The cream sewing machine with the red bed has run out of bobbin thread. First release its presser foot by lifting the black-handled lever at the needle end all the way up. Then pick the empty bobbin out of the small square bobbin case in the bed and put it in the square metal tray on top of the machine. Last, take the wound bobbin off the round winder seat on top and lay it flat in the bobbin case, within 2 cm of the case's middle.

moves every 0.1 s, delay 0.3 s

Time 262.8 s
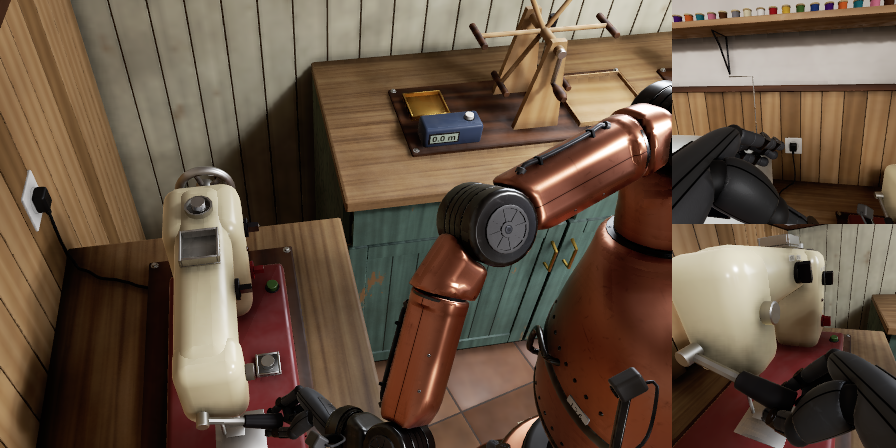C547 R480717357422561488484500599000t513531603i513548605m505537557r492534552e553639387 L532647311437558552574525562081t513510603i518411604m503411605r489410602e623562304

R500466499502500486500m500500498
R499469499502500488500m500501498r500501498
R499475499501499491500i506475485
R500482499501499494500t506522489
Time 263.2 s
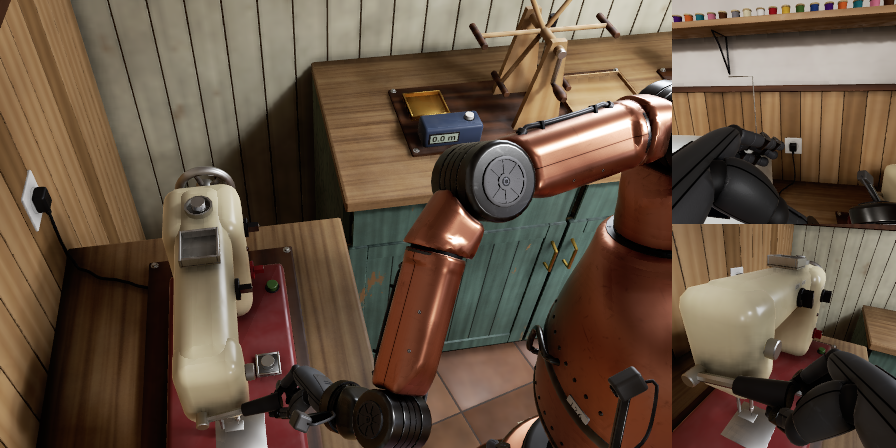C547 R481705357436576490484500599000t512536601i514543603m505537555r492534549e551627391 L532647311437558552574525562081t513510603i518411604m503411605r489410602e623562304

Ri506474484r500501499
Rt506521488i506473483
Rt506522488r500501500
hold
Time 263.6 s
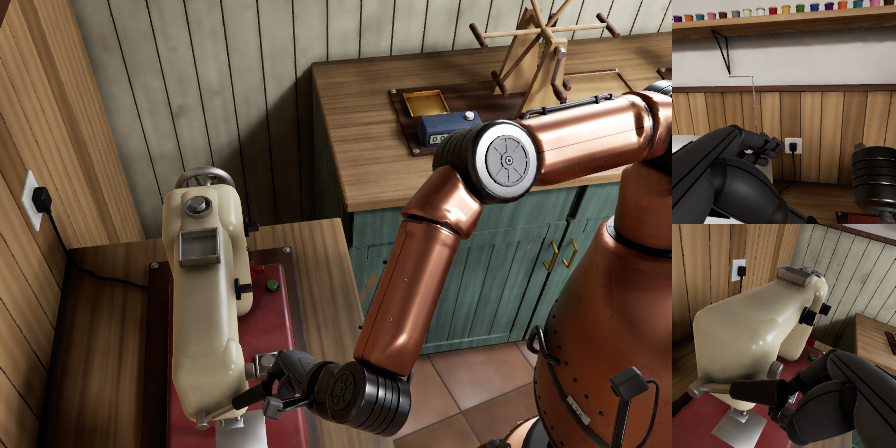C547 R480697357448585492484500599000t510537601i514543604m505538553r492535547e551623393 L532647311437558552574525562081t513510603i518411604m503411605r489410602e623562304

Rt503511495i503485493
R502492500t501500500i500499500
R502493500t501497500i500502500
R502494500t501496500i500503499
R505495500t502488501i500509499m500500502r500499502
R509494501t503484503i499511500m500501503r500499504
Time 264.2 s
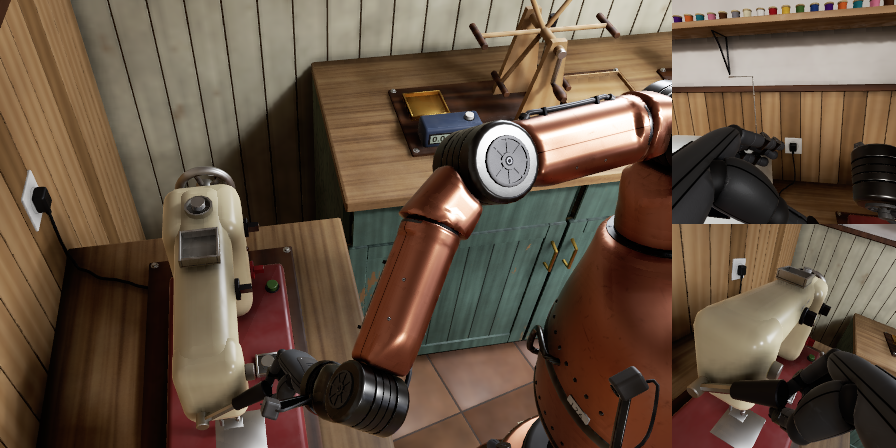C547 R480696357448585492484500599000t509536601i514546605m505538553r492536547e551623393 L532647311437558552574525562081t513510603i518411604m503411605r489410602e623562304

R517492504t503484503i499511500m500500504r500499504
R528489507500499500500t502493502i500508500m500499506r500499505
R528495515500494501500i500502500r500499504
R521510527500485501500t500501500i500498500m500499504r500499503
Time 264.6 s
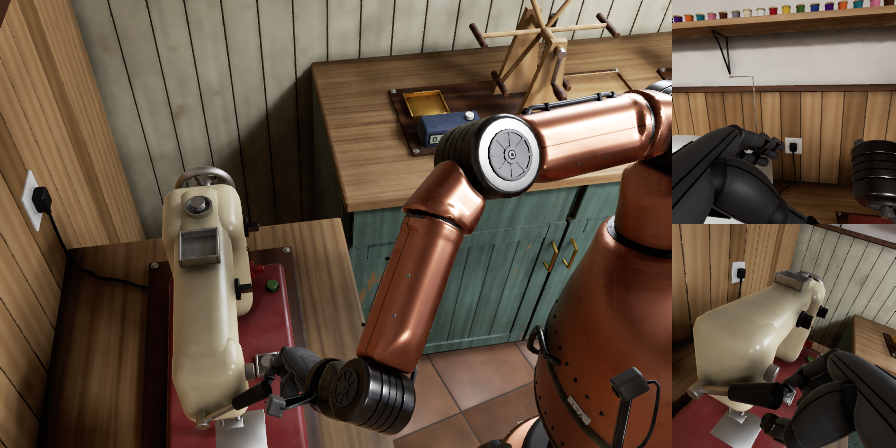C547 R482694357448585492484500599012t511523603i513558605m505538555r492535550e551621393 L533647311437558552574525562081t513510603i518411604m503411605r489410602e622562304

R511524536499479501500r500500502
R505530539499478501500e491504540
R502532537499478501500m500500501e491512538
R499534536500478501500
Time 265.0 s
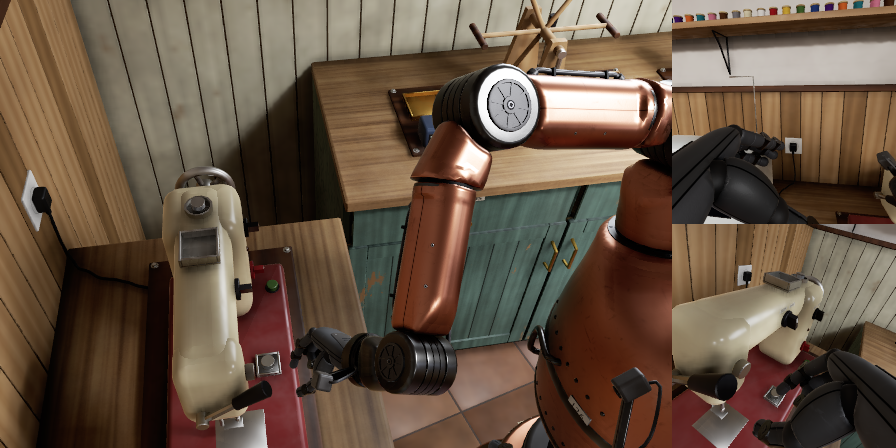C547 R491695365448584483469500595018t513519604i513561605m505537561r492534554e550611403 L533647311437558552574525562081t513510603i518411604m503411605r489410602e622562304

R495534533500480501500
R490535530500483501500
R486533526499486501500
R483533523500489501500
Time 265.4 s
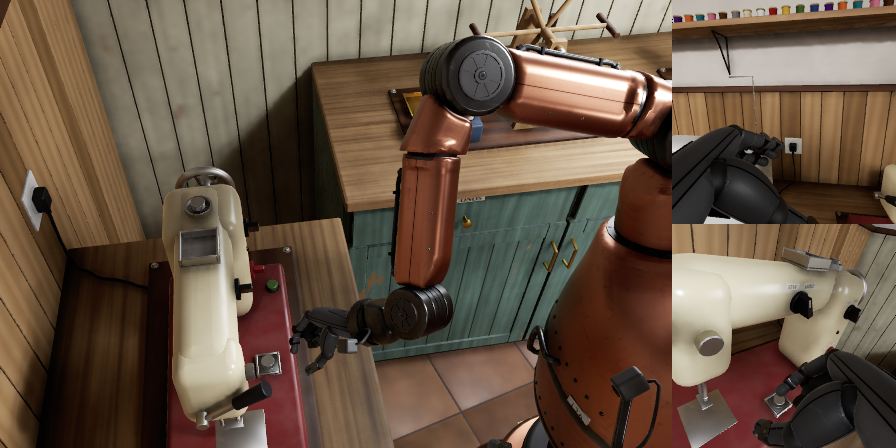C547 R491709380456583466440500580017t512519604i513560605m505536562r492534555e547611420 L533647311437558552574525562081t513510603i518411604m503411605r489410602e623563304

R482531520500490501500
R483530519500491501500
R486524516500493501500
R491517512500495500500
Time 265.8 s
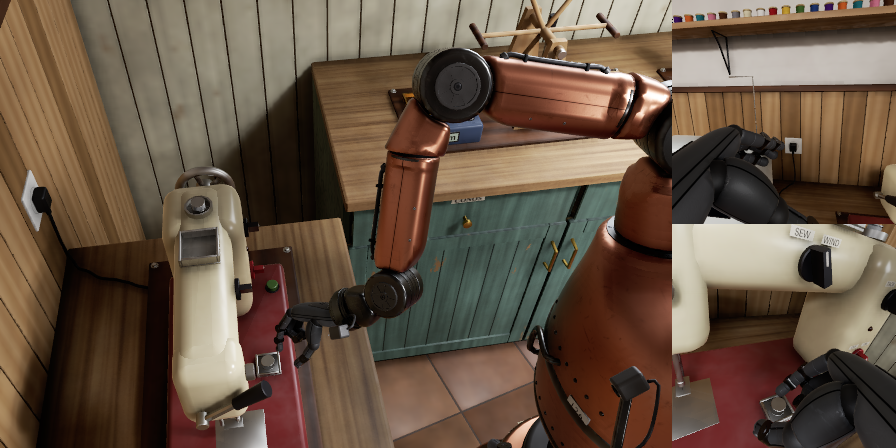C547 R484724390462582458425500566017t512519604i513560605m505536562r492534555e545620431 L533647311437558552574525562081t513510603i518411604m503411605r489410602e623563304

R496509506
R500504502
R502500501500500501500
R502500501
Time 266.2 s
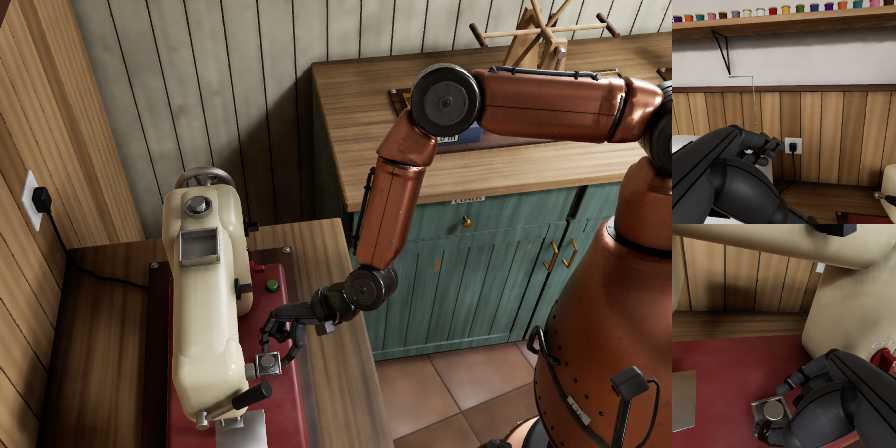C547 R478733396467582454419500559017t512519604i513560605m505536562r492534555e545630436 L533647311437558552574525562081t513510603i518411604m503411605r489410602e623563304

hold
hold
R502501501
R501503501
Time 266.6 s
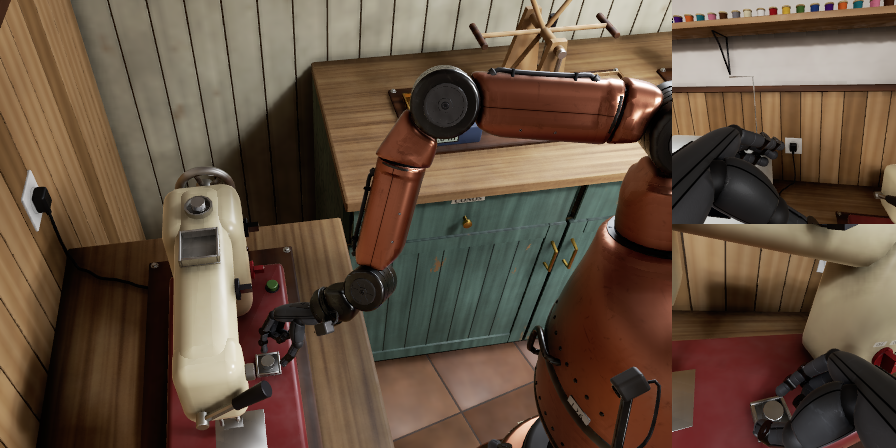C547 R478733396466582454419500558017t512519604i513560605m505536562r492534555e545631436 L533647311437558552574525562081t513510603i518411604m503411605r489410602e623563304

R500505502
R500505502
R501505502
R501505502
R500505503
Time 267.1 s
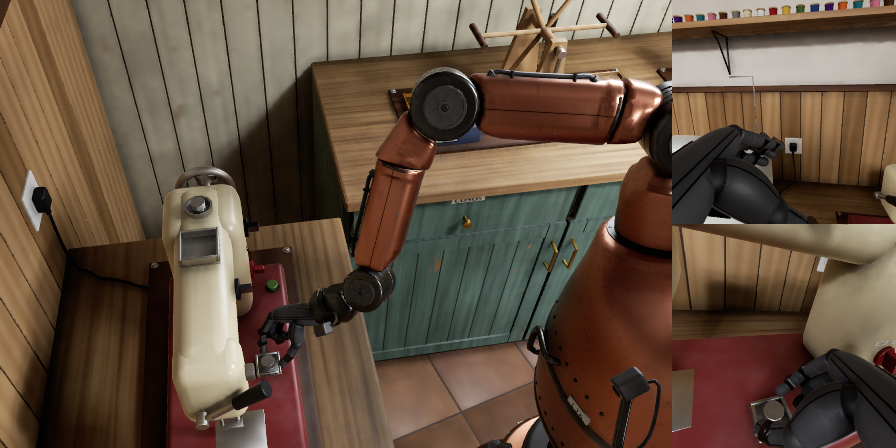C547 R477734396466582454419500559017t512519604i513560605m505536562r492534555e545633436 L533647311437558552574525562081t513510603i518411604m503411605r489410602e623563304

R500504502
R500505502
R500505502
R500504502
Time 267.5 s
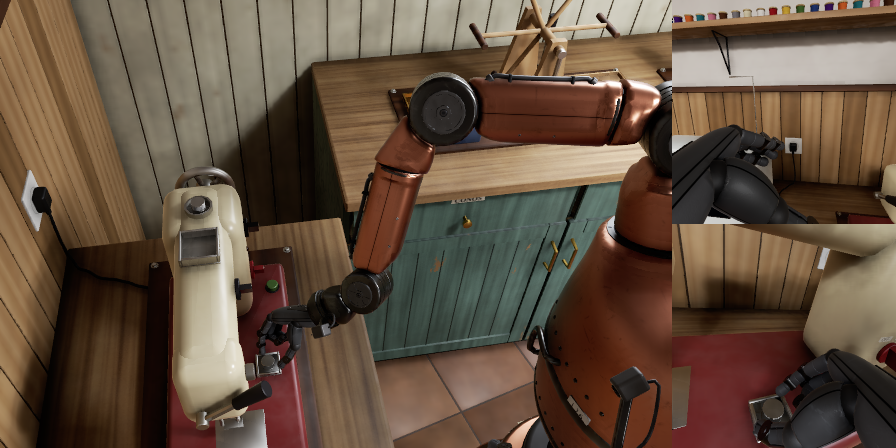C547 R476736397466582454419500559017t512519604i513560605m505536562r492534555e545635436 L533647311437558552574525562081t513510603i518411604m503411605r489410602e623563304

R500504502
R500504502
R500504502
R500505502
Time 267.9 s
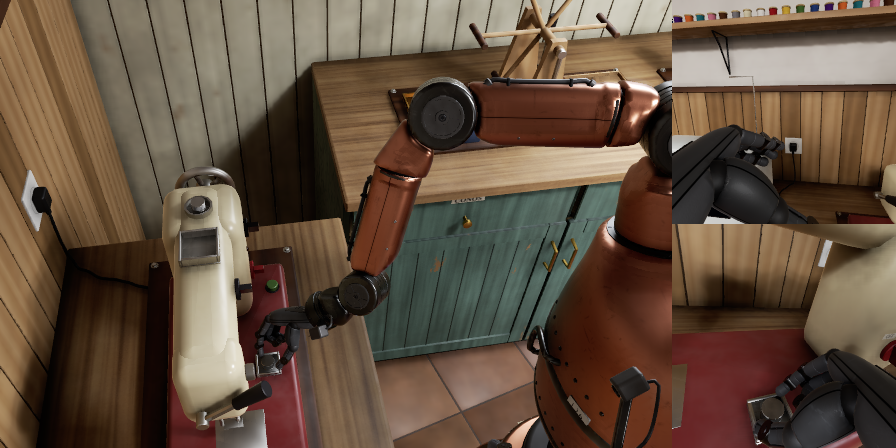C547 R476738397466582453419500558017t512519604i513560605m505536562r492534555e545636436 L533647311437558552574525562081t513510603i518411604m503411605r489410602e623563304

R500505502
R500505503
R500505503
R503499500t500504499i500498500 L502501501
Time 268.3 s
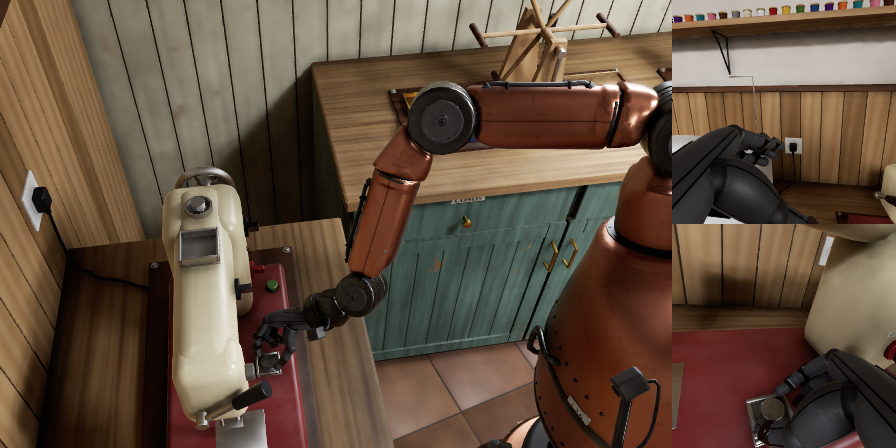C547 R475740398466582454419500558017t512519604i513560605m505536562r492534555e545638436 L533647311437558552574525562081t513510603i518411604m503411605r489410602e623563304

Rt501510498i501493499m500500498r500500498 L501501501
Rt502516496i502487497m500500497
Ri501488497r500500497
Rt501512497i501489497m500500497
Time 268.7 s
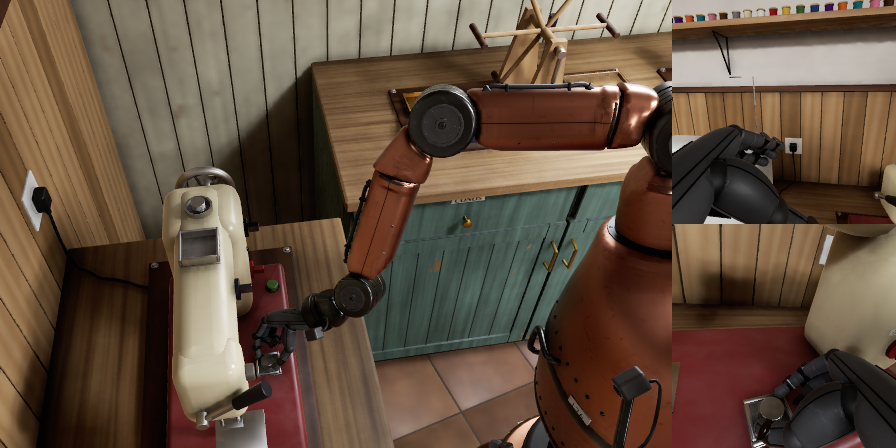C547 R474740398466582454419500558015t513520604i513558605m505536562r492534555e545639436 L533647311437558552574525562081t513510603i518411604m503411605r489410602e623563304

Ri501488497r500500498
R503501501t500506499i501494499m500500497r500500498
R503502501t499503500i500498500r500500498
Rt500504499i501497499m500500497r500500498
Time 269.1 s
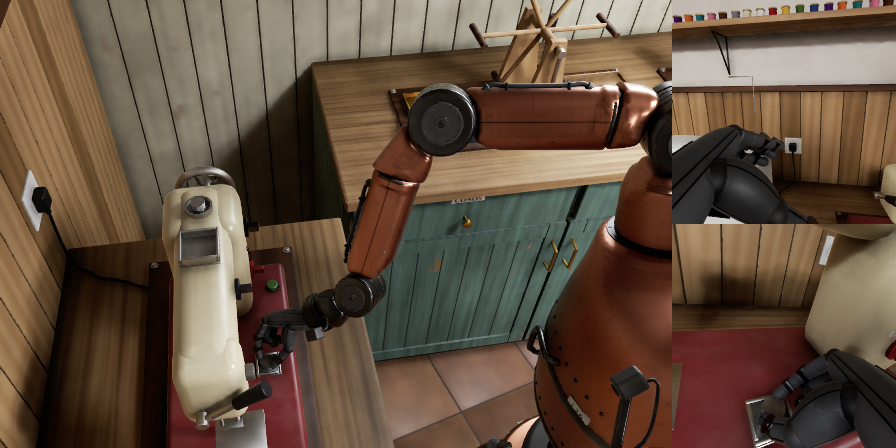C547 R474740398466582454419500558008t513525603i513554604m505536559r492534552e545639436 L533647311437558552574525562081t513510603i518411604m503411605r489410602e623563304

R502502501i500496499r500500498
Rt500506499i501494499m500501498r500501498
R502502501i500494499
hold
hold
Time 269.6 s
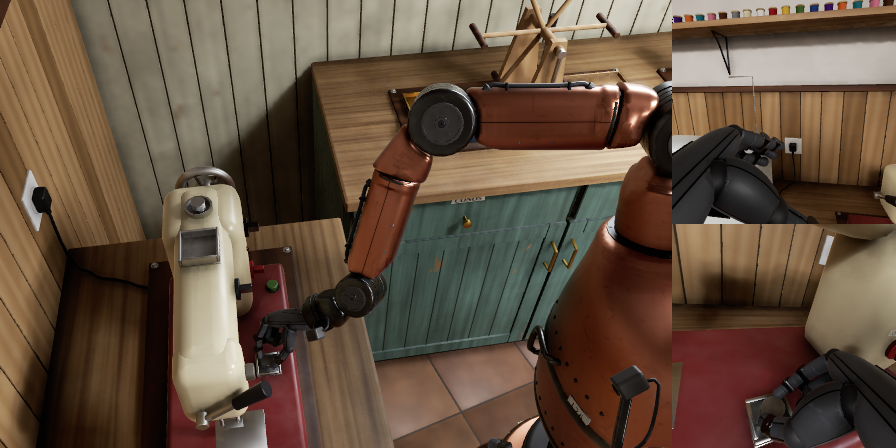C547 R474740398466582453419500558009t513524604i513555605m505537554r492534549e545639436 L533647311437558552574525562081t513510603i518411604m503411605r489410602e623563304

R502496501
R503488501
R505475501500502500500
R509465502500503499500t500503499m500500501r500501500
R516458503500506499500t500503500i500498500
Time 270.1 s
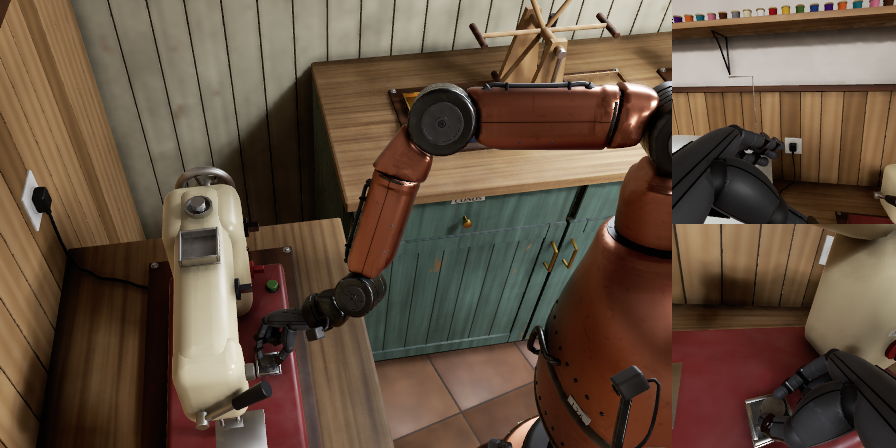C547 R474739398466582453419500558009t513525604i513555605m505537554r492535548e545638436 L533647311437558552574525562081t513510603i518411604m503411605r489410602e623563304

R518464504500507500500t500497501i500503501m500499509r500499507
R511481503t500501500i500499500m500499507r500498506
Rt499497501i499503501m500500506r500499506
Rt500503500i500498500m500500501r500500501
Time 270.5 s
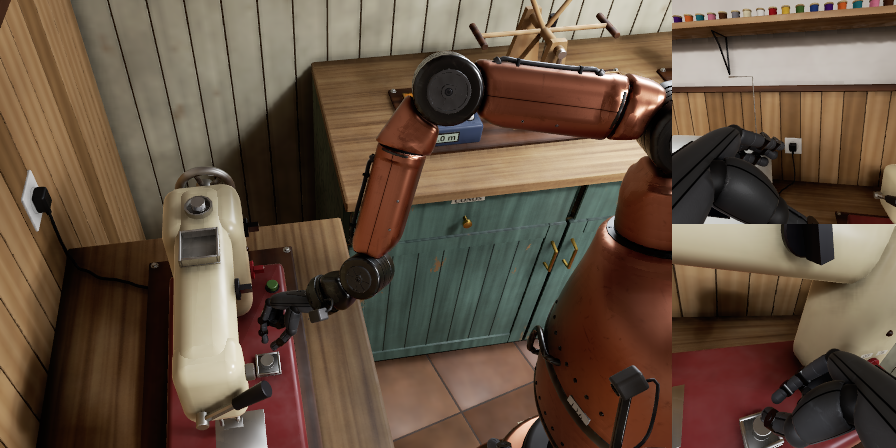C547 R477725399465582455422500563000t513531603i513550604m506537554r492536548e545624437 L533647311437558552574525562081t513510603i518411604m503411605r489410602e623563304

R502502500t500503499i500497499m500500499 L501500501
R502506499500499500500t500499500i500500499m500500499
R500514497500497500500t500491501i500507501m500500501r500500501
R498525496500496500500t499487501i499511501 L502501500
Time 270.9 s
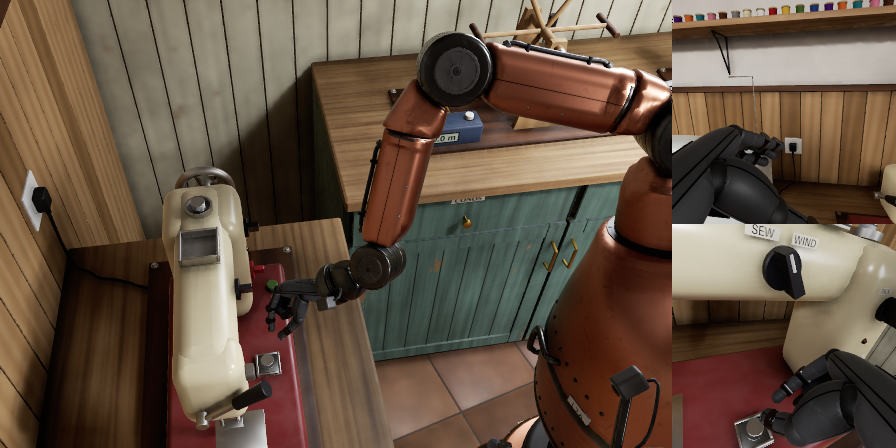C547 R480720400463582456424500565002t513529604i513551605m506536561r492534555e546619437 L533647311437558552574525562081t513510603i518411604m503411605r489410602e623563304

R497530495500495500500t500490501
R499524496500496501500
R501515497500497501500
R501507499500499500500
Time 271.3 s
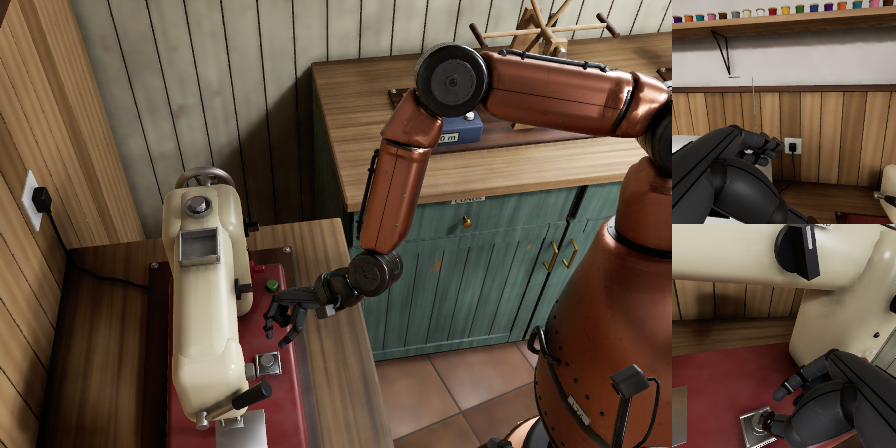C547 R479726398465582455422500562009t513524604i513555605m506536562r492534555e545624437 L533647311437558552574525562081t513510603i518411604m503411605r489410602e623562304

hold
R502500501
hold
R502501501
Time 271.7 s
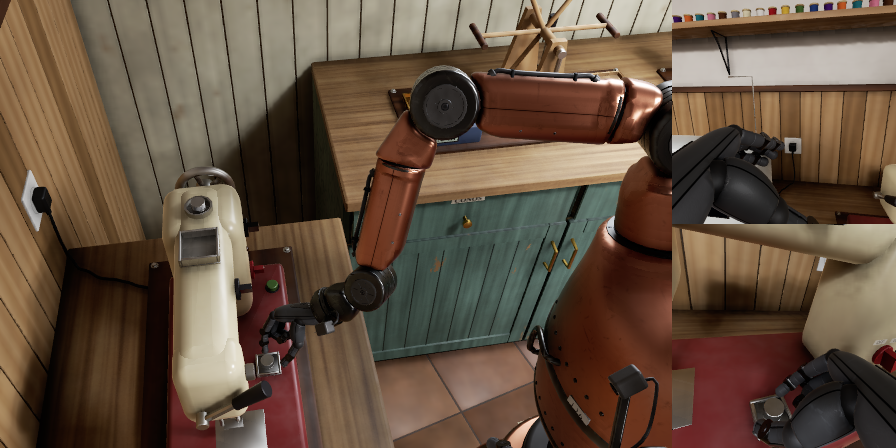C547 R478734396466582453419500559017t513519605i513560605m506536562r492534555e545632436 L532647311437558552574525562081t513510603i518411604m503411605r489410602e623563304

R501503502
R500505502
R500506502
R501506502
R501505503
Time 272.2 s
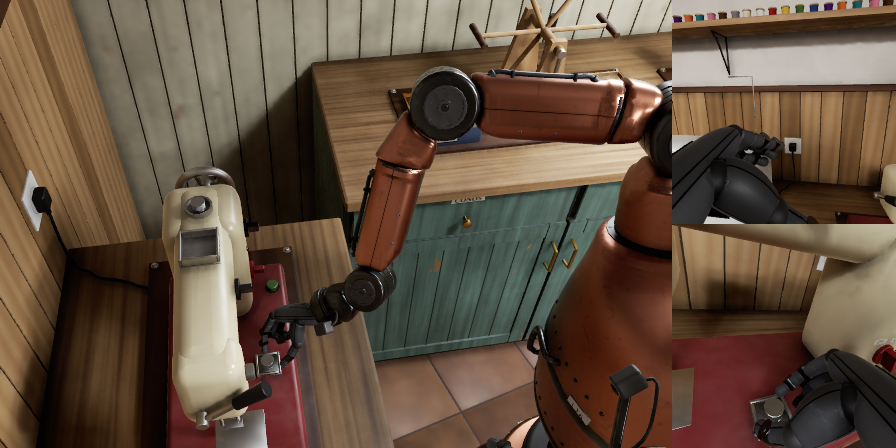C547 R478734396466582453419500559017t513519605i513560605m506536562r492534555e545632436 L532647311437558552574525562081t513510603i518411604m503411605r489410602e623563304

R500505503
R500505502
R500505502
R500505502
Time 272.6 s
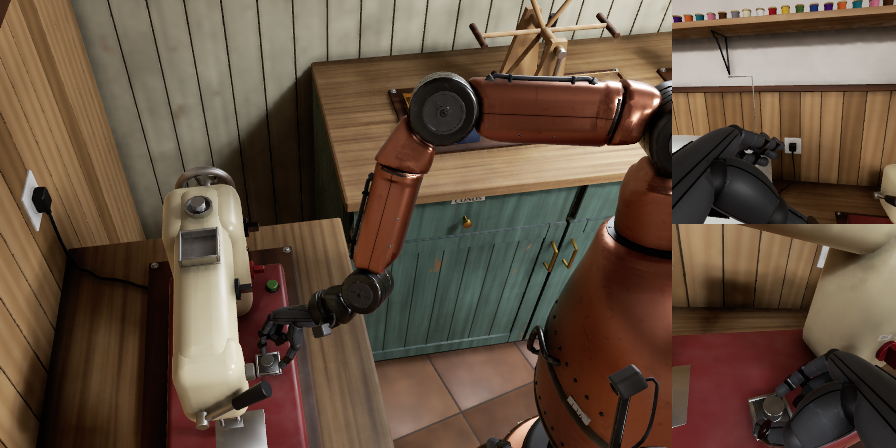C547 R477736397466582453419500559017t513519605i513560605m506536562r492534555e545634436 L532647311437558552574525562081t513510603i518411604m503411605r489410602e623563304

R500505502
R499505502
R499505503
R500505502
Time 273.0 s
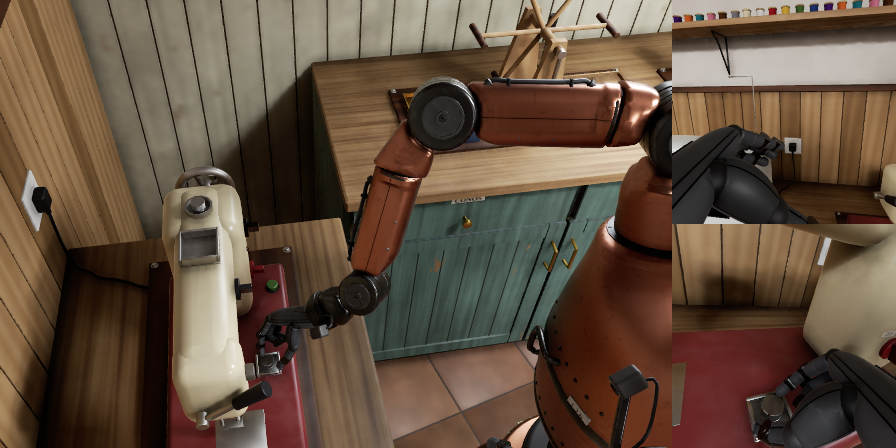C547 R476738398466582453419500559017t513519605i513560605m506536562r492534555e545636436 L532647311437558552574525562081t513510603i518411604m503411605r489410602e623563304

R501504502
hold
Rt499499500i500501501
hold
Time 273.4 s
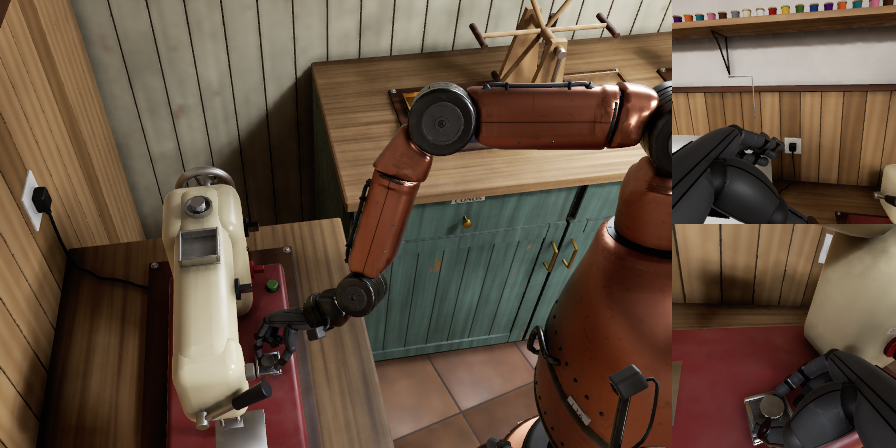C547 R475740398466582453419500559016t513519605i513560605m506536562r492534555e545638436 L532647311437558552574525562081t513510603i518411604m503411605r489410602e623563304

hold
R502502501t499505500i499495500
R502503501
Rt500505500i500495500
Rt500501500i500499500
Rt500505499i501495499r500500499
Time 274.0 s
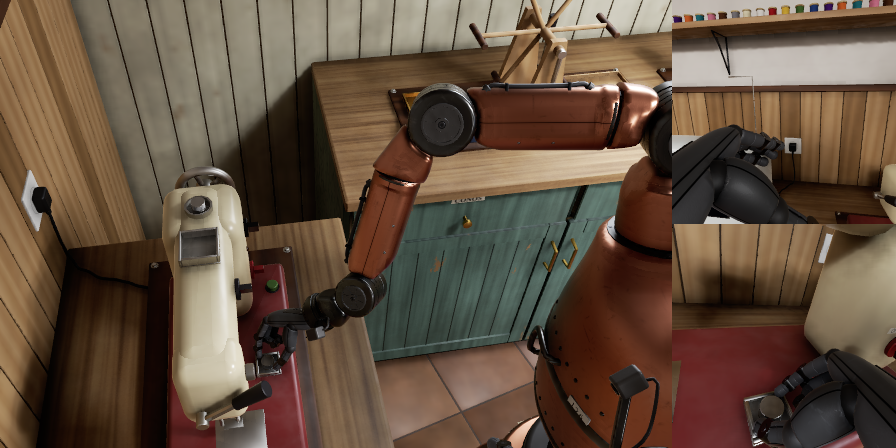C547 R475740398466582453419500559015t513520605i513558606m506536562r492534555e545639436 L533647311437558552574525562081t513510603i518411604m503411605r489410602e623563304

Rt500507498i501493498m500500497r500500497
hold
Rt500505499
Ri501495499m500500497r500500498
hold
R502500500i500495499
R502495500r500501499
R503487501
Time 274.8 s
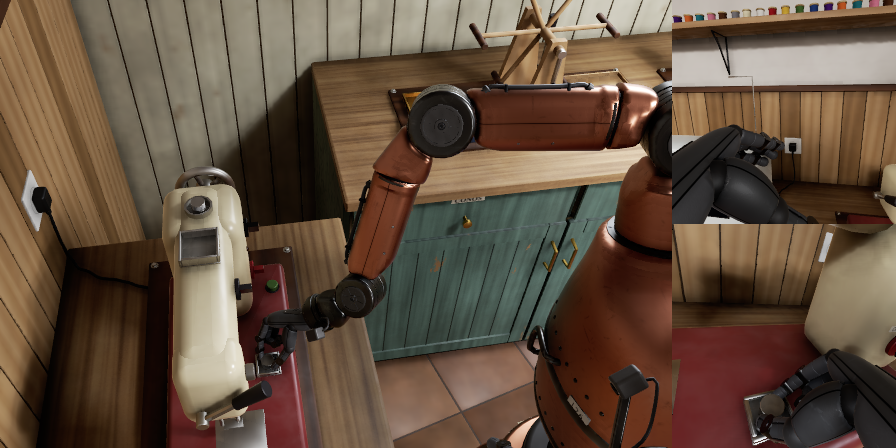C547 R475741398466582453419500559009t513523605i513554605m506536558r492534552e545639436 L532647311437558552574525562081t513510603i518411604m503411605r489410602e623563304

R505474502501501500500
R509464502501503500500
R515457503500506500500
R520454505500509500500
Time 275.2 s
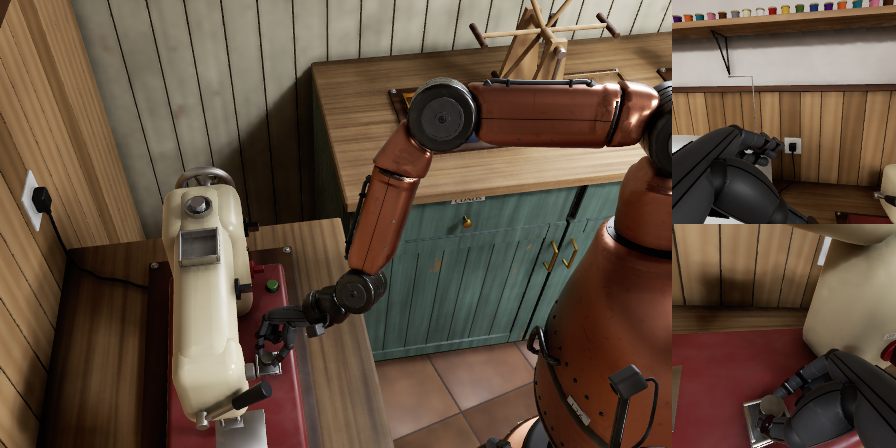C547 R475737398466582454419500559009t513523605i513554606m506536557r492535550e545636436 L532647311437558552574525562081t513510603i518411604m503411605r489410602e623563304

R520452506500509500500
R516451506500508500500
R510449507500506500500t500506499i501494499e512464499
R505449508500505500500t500507498i501493498m500501499e514466501
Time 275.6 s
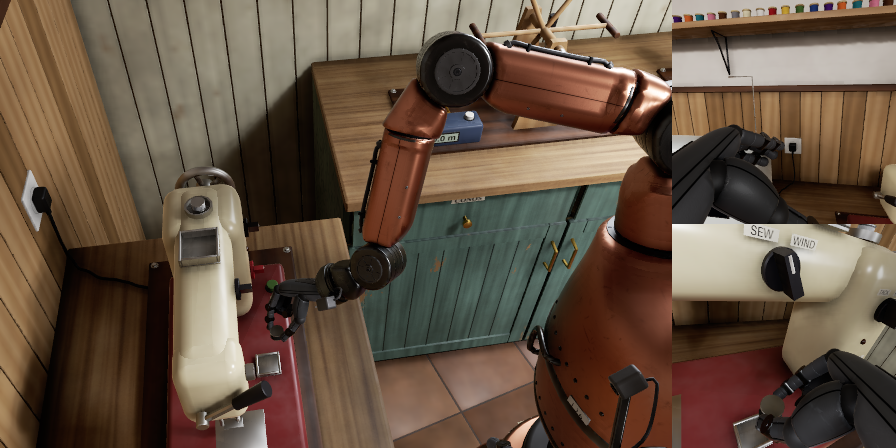C547 R481718400462582458425500567009t513523605i513554606m506536557r492535550e546618437 L532647311437558552574525562081t513510603i518411604m503411605r489410602e623563304

R502449508500504500500t500506498i501494498r500500499
R500449508500503500500t500505499i501495499
R497449509500503499500m500500501r499500500
R492450509r500500501
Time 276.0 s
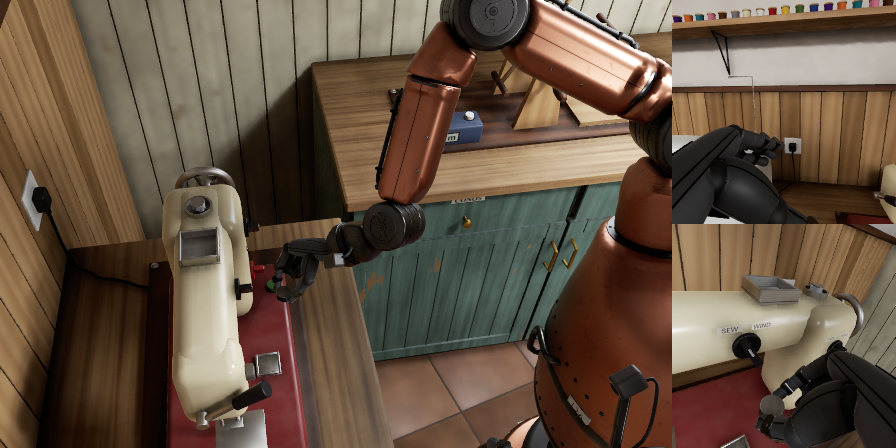C547 R483695403458582461432500573009t513524605i513554605m506537556r492535550e553598438 L532647311437558552574525562081t513510603i518411604m503411605r489410602e623562304

R481457510500497500500
R470467511500493500500
R460485512500490500500
R455502510500488500500
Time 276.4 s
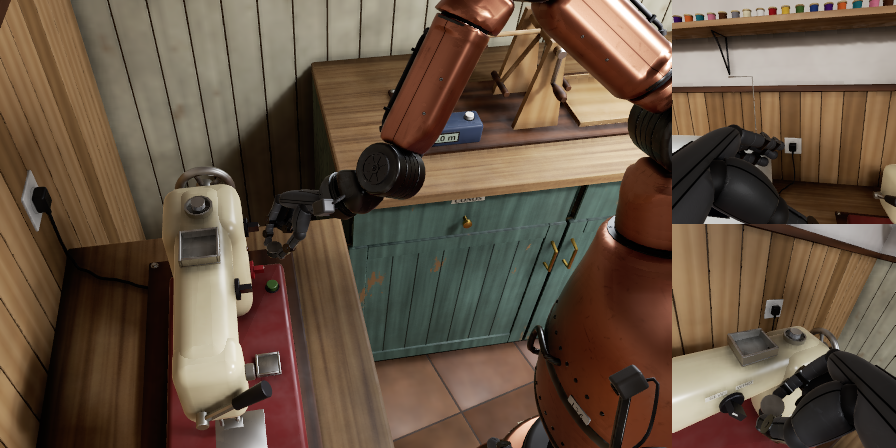C547 R480673407457582462434500575010t513523605i513554606m506537557r491535550e564582439 L533647311437558552574525562081t513510603i518411604m503411605r489410602e622562304

R459514507500489500500e468541492
R467519504500491500500e469543491
R481520501500495501500t501505499i501494498
R494516499500498501500t501506499i501493498
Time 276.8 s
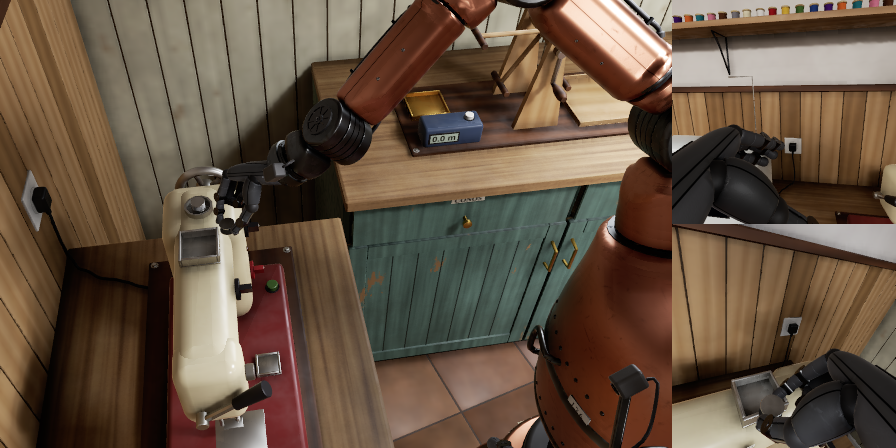C547 R461668411464583456423501564010t513523605i513554606m506537557r492535551e563584439 L532647311437558552574525562081t513510603i518411604m503411605r489410602e622562304

R503510499t501505499i500494499m500500499r500500499
R506505500i500496499
hold
Rm500500501r500500501
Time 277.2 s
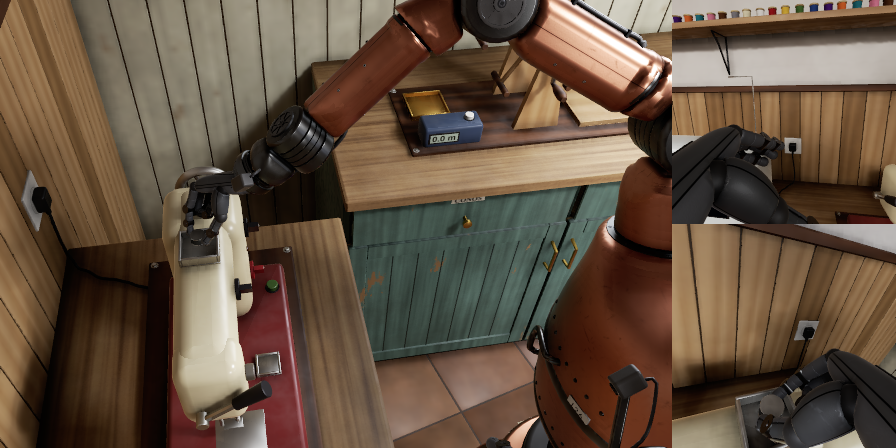C547 R452675411468582454419501558010t513523605i513554605m506537557r492535551e555594438 L532647311437558552574525562081t513510603i518411604m503411605r489410602e622562304

Ri501495499
R507505501
R508507501
R508508501
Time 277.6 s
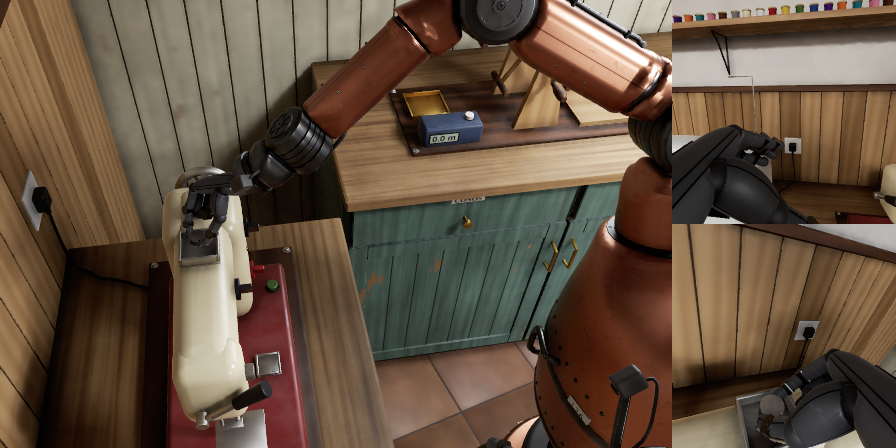C547 R452675411468582454419501559010t513523605i513554606m506537557r492535550e555595437 L532647311437558552574525562081t513510603i518411604m503411605r489410602e622562304

R507508501
R507508501
R507507501
R507508502
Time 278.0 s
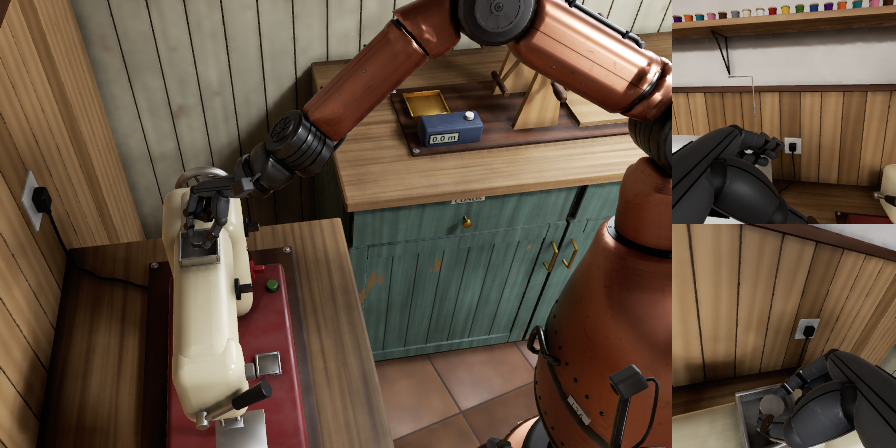C547 R452676411468582454419501559010t513523605i513554606m506537557r492535551e555595438 L532647311437558552574525562081t513510603i518411604m503411605r489410602e622562304

R507508502
R508507501
R508507501
R507507501
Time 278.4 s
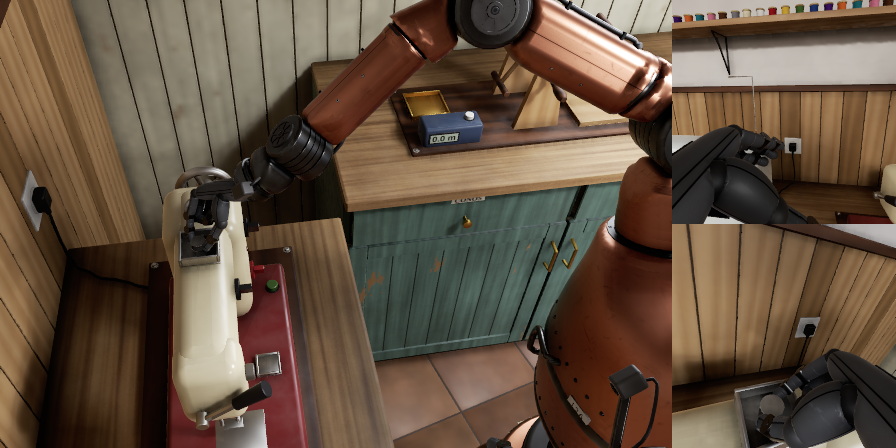C547 R452678411467582454419501558010t513523605i513554606m506537557r492535551e554597438 L532647311437558552574525562081t513510603i518411604m503411605r489410602e622562304

R507507501
R507506501
R507503501 L502500501
hold
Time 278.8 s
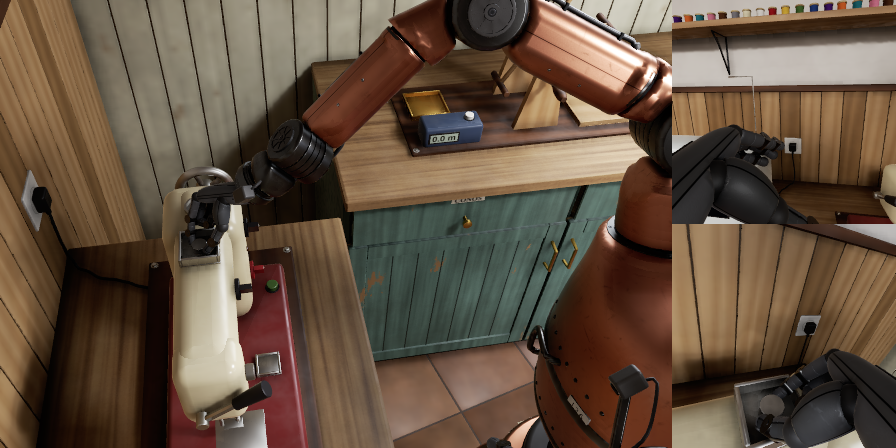C547 R452680411467582454419501558010t513523605i513554606m506537557r492535551e554598439 L532647311437558552574525562081t513510603i518411604m503411605r489410602e622562304

hold
hold
hold
hold
hold
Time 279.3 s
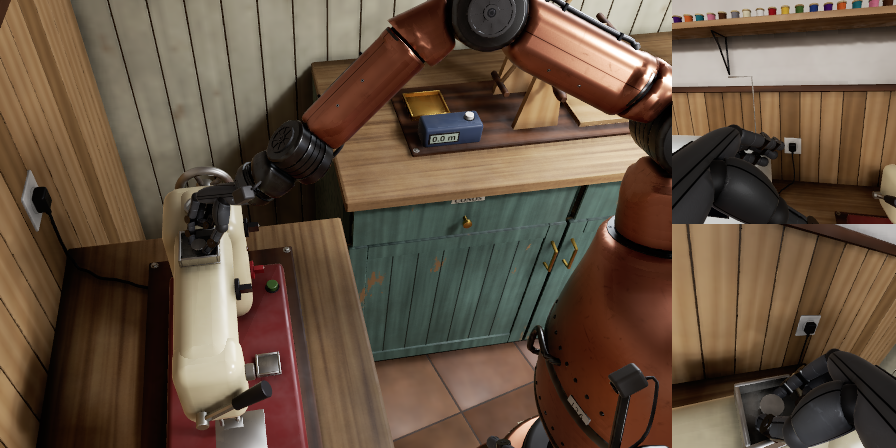C547 R452680411467582454419501558010t513523605i513554606m506537557r492535551e554598439 L532647311437558552574525562081t513510603i518411604m503411605r489410602e623562304

R507504501t500502499i500498499
Rt500499500i500501500
Rt500498500i500503500
R508502501t500496500i500504500
R508498501t500495500i500506500m500500501r500499501
R507492502500501500500i500504500m500500503r500499503
R507485505500503501500t500499500m499500504r500499503
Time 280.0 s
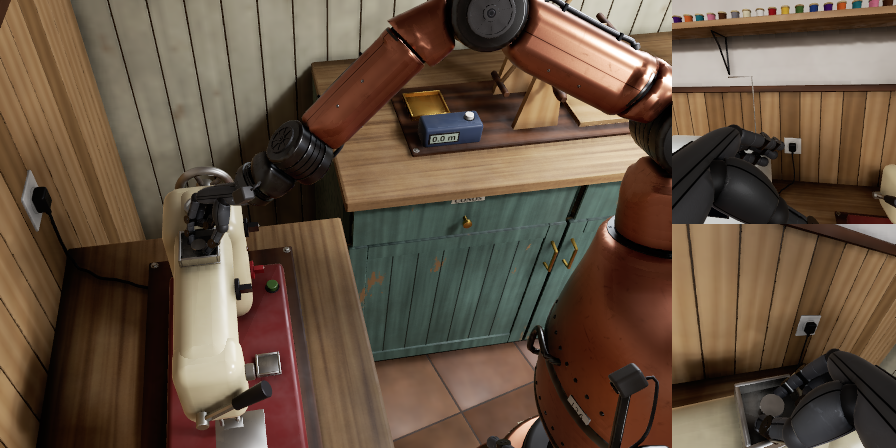C547 R452680411467582454419501558012t513522605i513556606m506537557r492535551e553598439 L532647311437558552574525562081t513510603i518411604m503411605r489410602e623562304

R507481511499506502500r500500503
R507489523497511504500t499501500m500500502r500500502
R507499534495516506500i499499500 L502501500
R506504537495518506500m500500501
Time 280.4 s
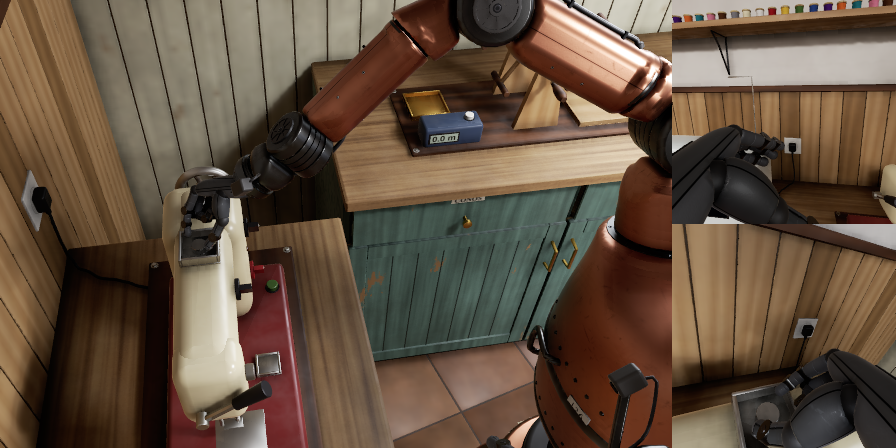C547 R452676412466582454420501560019t513518605i513561606m506537560r492534553e555595438 L532647311437558552574525562081t513510603i518411604m503411605r489410602e623562304

R505505535495517505500i500499500
R504504525497512504500
R504503515498507503500
R504502506499504501500
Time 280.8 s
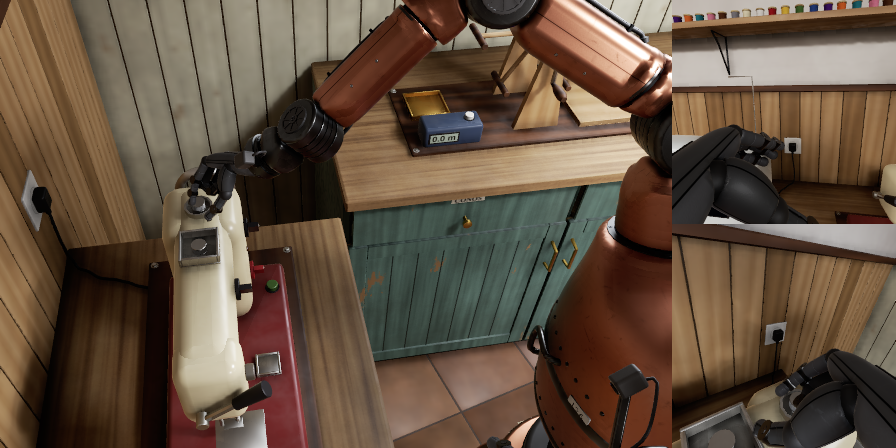C547 R452672424451577458434499575017t513519605i512560606m505537562r492534555e557593444 L532647312437558552574525562081t513510603i518411604m503411605r489410602e622562304

hold
R503501501500500500500
hold
hold
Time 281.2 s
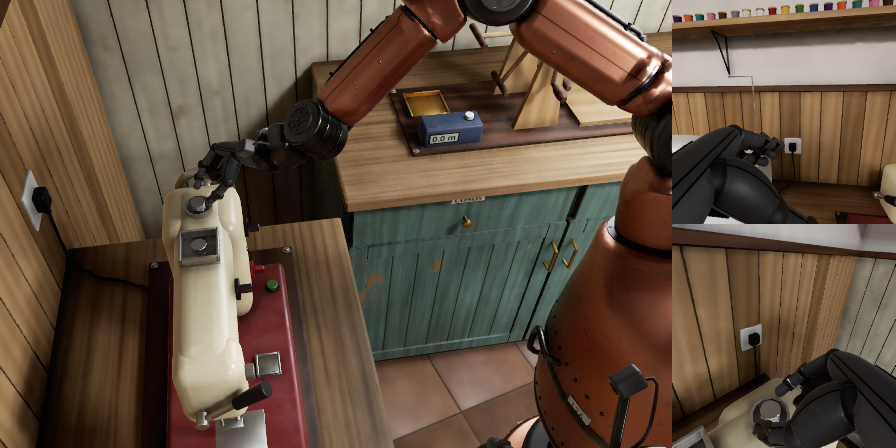C547 R452673432443573462445499583017t512519605i513560606m505537562r492534555e558594447 L532647311437558552574525562081t513510603i518411604m503411605r489410602e622562304

R503503502
R502504502
R501505502
R501505503
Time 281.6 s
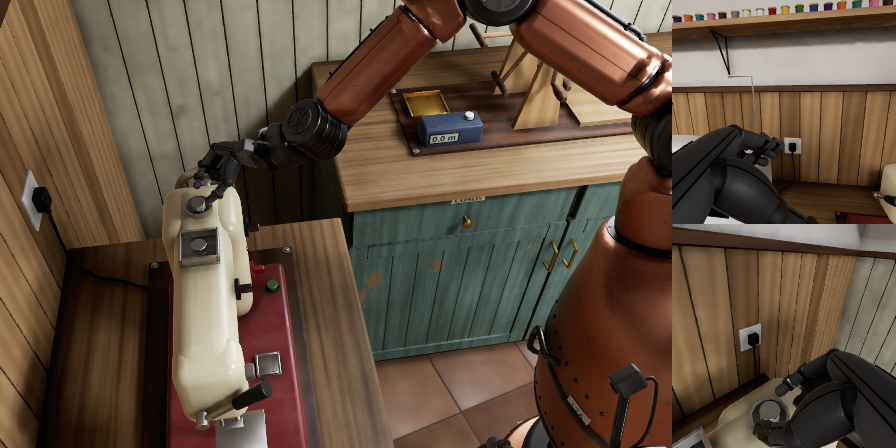C547 R452673432443573462444499583017t512519605i513560606m505537562r492534555e558594447 L532647311437558552574525562081t513510603i518411604m503411605r489410602e622562304

R501505503
R502505502
R502505502
R501505503
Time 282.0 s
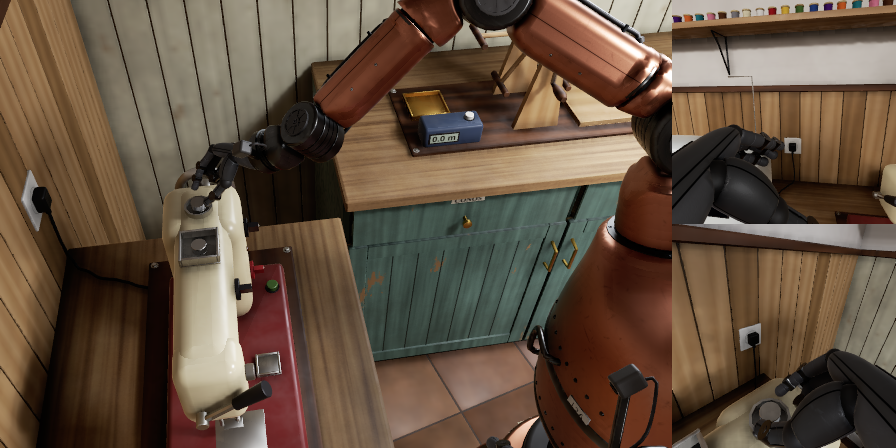C547 R451674432443573462444499583017t512519605i513560606m505537562r492534555e557596447 L532647311437558552574525562081t513510603i518411604m503411605r489410602e622562304

R501505503
R502505503
R502506503
R502506503
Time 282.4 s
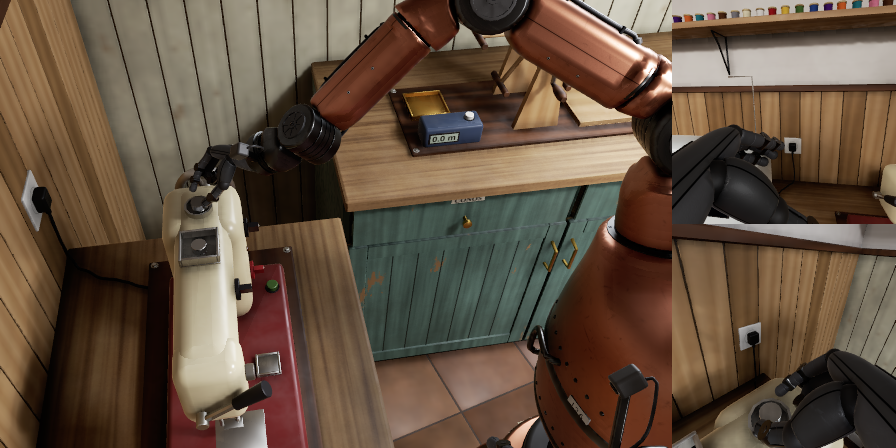C547 R450676433443573462444499583017t512519605i513560606m505537562r492534555e556597447 L532647311437558552574525562081t513510603i518411604m503411605r489410602e622562304

R502505502
R502505502
R502506503
R502506503
